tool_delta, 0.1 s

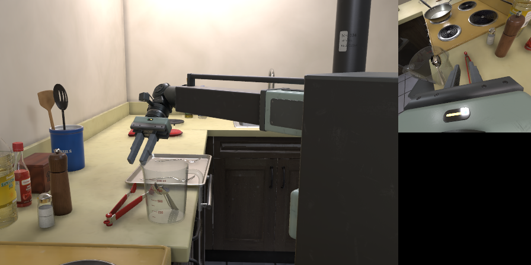R -175 272 1004, -26 63 -74, -95 0 33, 26. Camera 410, 0 19 98, 100 0 0

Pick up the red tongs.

R479500517500501500500
